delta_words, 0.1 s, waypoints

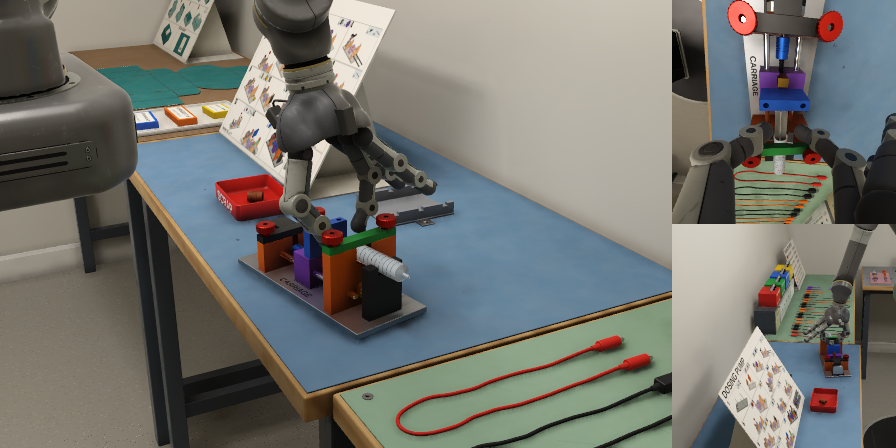R 1 389 942, 19 98 -7, 79 -11 61, 27, tips 0 -27 176, 30 124 157, 0 24 178, -30 123 158. Camera 494, -1 38 92, 100 2 0

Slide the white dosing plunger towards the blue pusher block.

R left 1 down 16 tipaway 0 open 1t500500500i500500500m500500500r500502499
